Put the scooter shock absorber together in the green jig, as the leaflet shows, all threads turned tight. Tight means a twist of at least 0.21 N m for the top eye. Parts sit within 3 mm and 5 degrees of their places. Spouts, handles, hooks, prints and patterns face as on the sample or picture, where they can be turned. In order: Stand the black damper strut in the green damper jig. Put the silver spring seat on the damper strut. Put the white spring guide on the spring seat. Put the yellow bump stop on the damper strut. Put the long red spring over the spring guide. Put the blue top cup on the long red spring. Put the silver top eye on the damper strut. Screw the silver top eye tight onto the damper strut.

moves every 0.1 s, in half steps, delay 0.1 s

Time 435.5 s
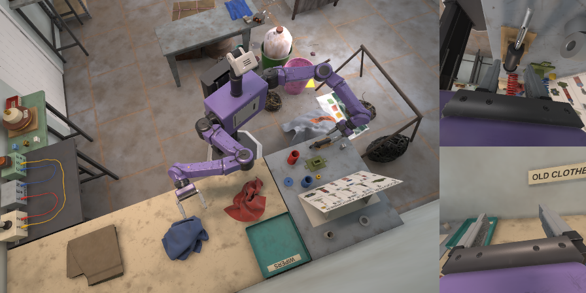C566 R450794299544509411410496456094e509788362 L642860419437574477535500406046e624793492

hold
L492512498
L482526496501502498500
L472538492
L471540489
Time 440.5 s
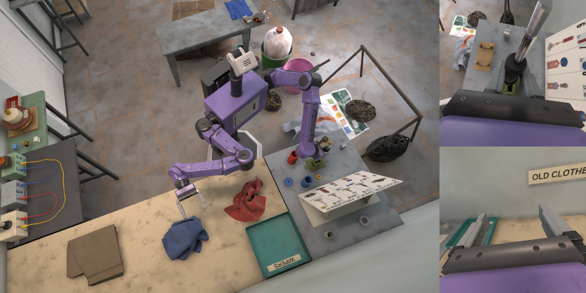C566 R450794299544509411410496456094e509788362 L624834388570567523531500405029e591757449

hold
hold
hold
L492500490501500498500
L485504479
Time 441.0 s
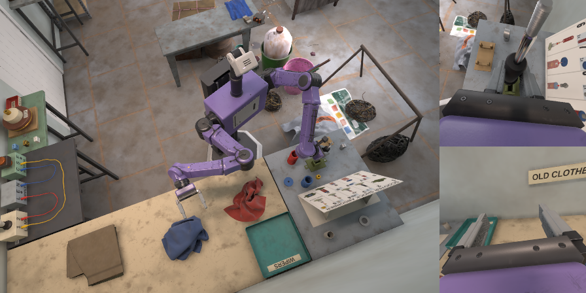C566 R450794299544509411410496456094e509788362 L623834388570567523531500405029e591757449

L482516475
L486526480499500497500
L494532491
L497530498
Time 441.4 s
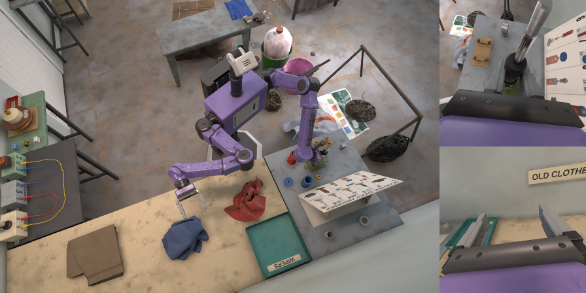C566 R450795298544510411410497456094e509788362 L621838384571566523531500405029e589759445

L499524502
L499522502
L498526499
L499532502
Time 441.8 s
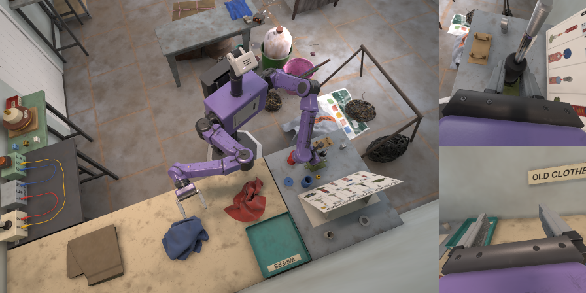C566 R450794299544509411410496456094e509788362 L621843384571566523531500405029e590762443

L500532500
L499526502
L499514502
L497504501
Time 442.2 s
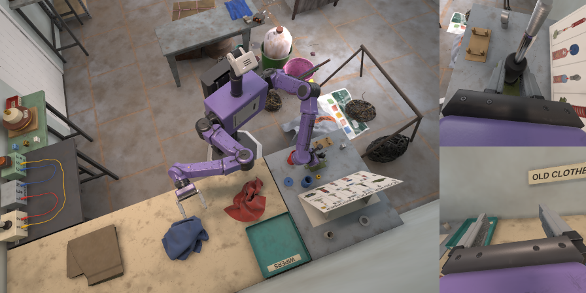C566 R450794299544510411410496456094e509788362 L621848384571566523531500405029e591766441

hold
L500502500502500501500
hold
hold
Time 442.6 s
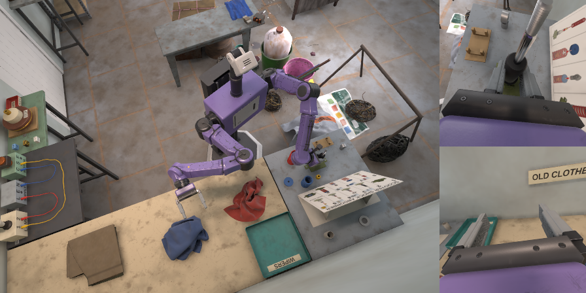C566 R450794299544509411410496456094e509788362 L621848384572566523531500405029e590766440

L499504502499500502531
hold
hold
hold
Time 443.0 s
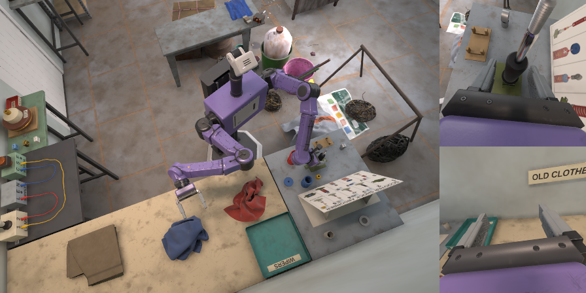C566 R450794299544509411410496456094e509788362 L621849384571566523531500405060e591766441

hold
hold
L488494497
L471488489
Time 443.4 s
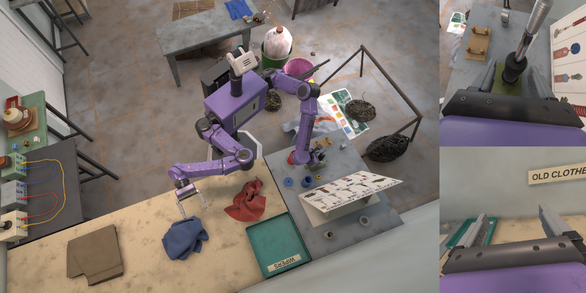C566 R450794299544509411410496456094e509788362 L621849384571566523531500405060e591766441

L443474482
L426458476
L429430478
L451404484
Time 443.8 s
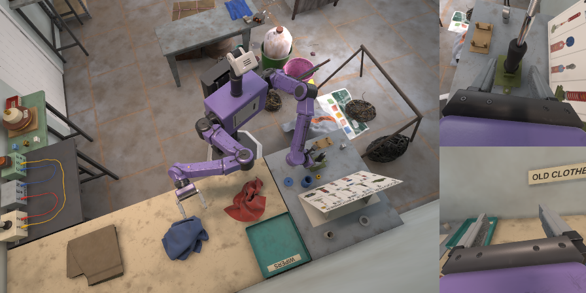C566 R450794299544509411410496456094e509788362 L611844381571566523531500405060e587764439

L476388493
L494390499
L500410500
L502436501
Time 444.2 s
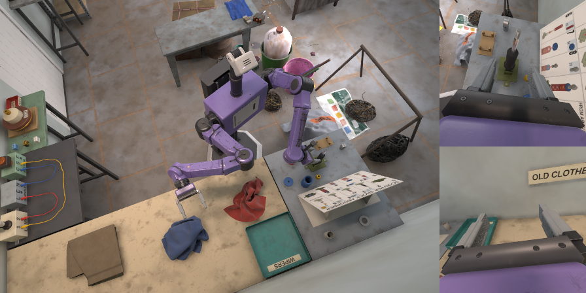C566 R450794299544509411410496456094e509788362 L606825379571566523530500405060e581756442

L500466500
hold
hold
L502500501
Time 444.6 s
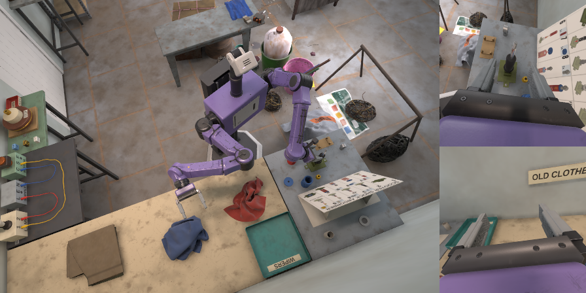C566 R450794299544509411410496456094e509788362 L606819379571566523531500405060e579753444

hold
hold
hold
L503498502
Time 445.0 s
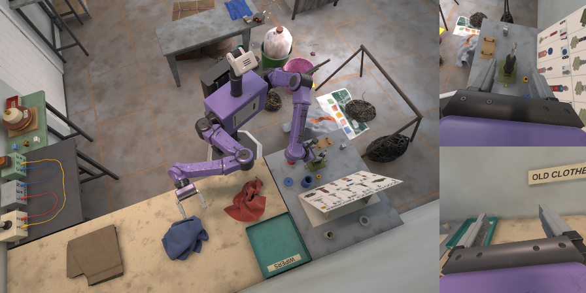C566 R450794299544509411410496456094e509788362 L607819379571566523531500405060e579753444

L517490506499496497500
L543474517496492495500
L576456533491484492500e539490536
L607440551486478489500e564492556
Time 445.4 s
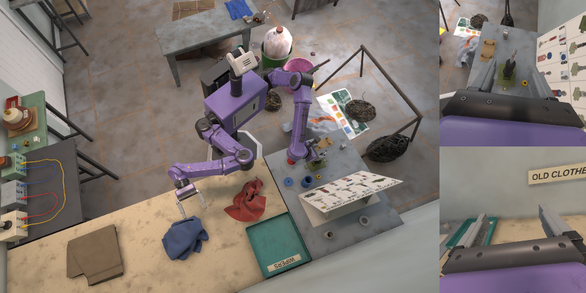C566 R450795298544509411410497456094e509788362 L611817381572565524533498406060e580752445

L631430573483472485500e582498574
L648428595483468482500e587502588
L653430615481462481500e586508600
L650440630478460482500e582516607
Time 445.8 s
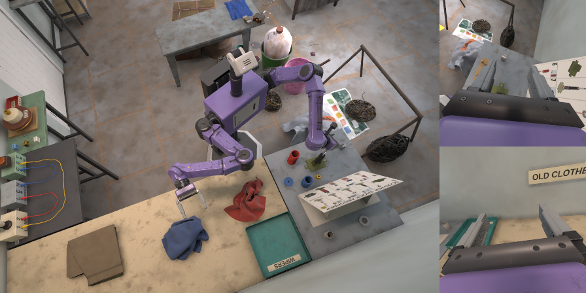C566 R450794299544509411410496456094e509788362 L634804394573562530548485414060e592751457

L638452639478458482500e576524610
L622466638482460484500e564530605
L602478628485462486500e551534592
L579490609487470490500e537532577
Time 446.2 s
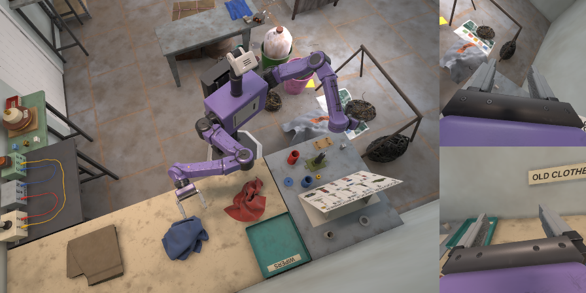C566 R450794299544509411410496456094e508788361 L658796418570560540565470431060e606755476

L553496582491476492500e525526558
L530498551494486494500
hold
hold
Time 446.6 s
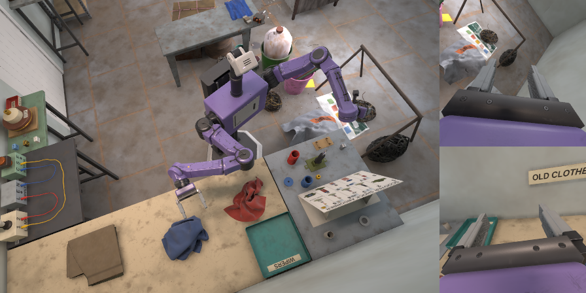C566 R450794299544509411410496456094e508788362 L667796432567559545572463442060e612760488

hold
hold
L500500500
L503500499501500498500
L513494498509506494500
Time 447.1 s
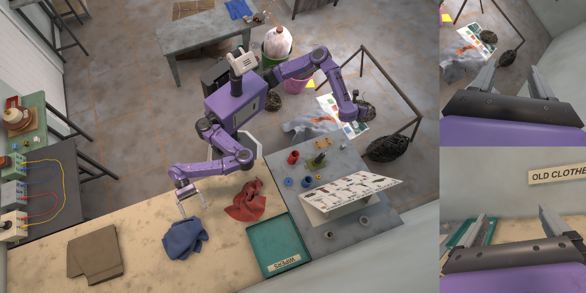C566 R450794299544509411410496456094e509788362 L667796432567559546572463442060e612760488

L528484496522514483500
L547470492539526470500
L561452481559538457500
L568434466581548449500
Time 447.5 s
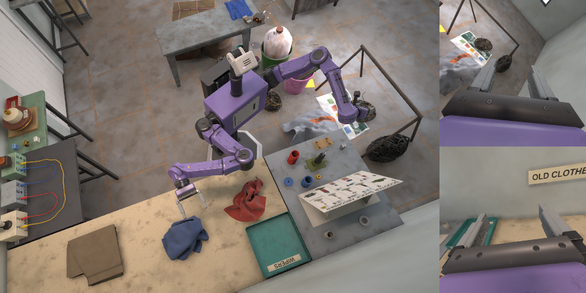C566 R450794299544509411410496456094e509788362 L671793431575548547565464433060e611759487

L564418445602556441500
L550412418625562434500
L526418389646562430500
L497442367665560425500
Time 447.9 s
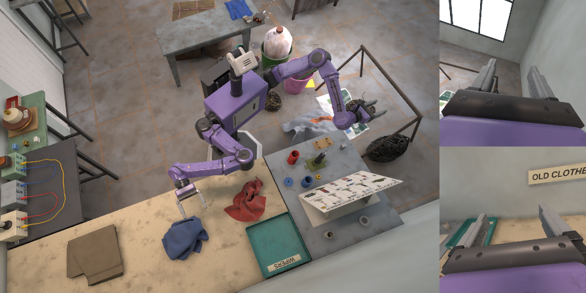C566 R450794299544509411410496456094e509788362 L683780423595495531531495405060e608755482

L470484357681554423500
L453540366693546419500
L448598398698538418500
L454646448701530417500
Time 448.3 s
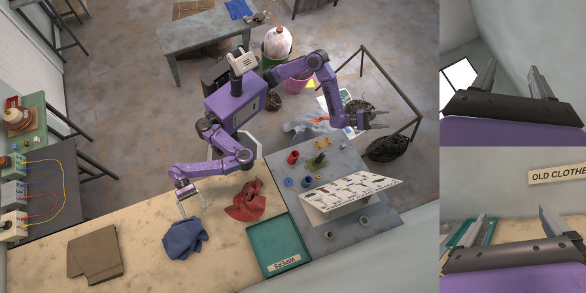C566 R450794299544509411410496456094e509788362 L680775399581452465519577439060e601750475

L471674513697524419500e447468472
L491680576688520423500e448470478
L510664633674516431500e449474480
L521634672659514440500e450476479
